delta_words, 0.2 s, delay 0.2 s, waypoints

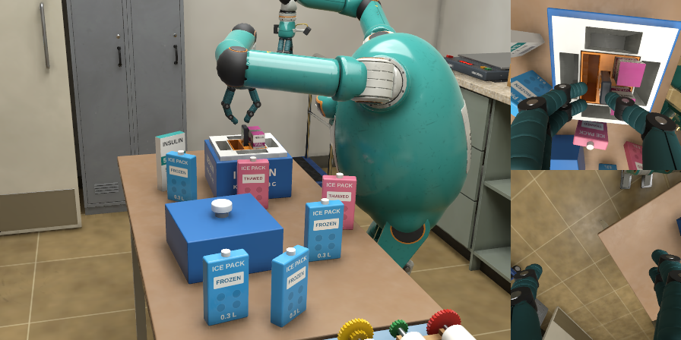R 112 407 2192, 0 100 0, -24 0 -97, 126, tips 0 -75 146, 12 74 147, -12 74 147. L -37 489 1772, -3 100 -2, 96 3 27, 20, tips 0 20 145, 12 -18 146, -12 -18 146. Base. Camera 1504, 0 34 94, 100 -1 0

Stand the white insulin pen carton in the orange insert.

R left 1 down 1 tipaway 0 L left 86 up 3 near 5 tipaway 1 ccw 12 tipright 1 open 77t500542500i500457500m500457500 B500500500
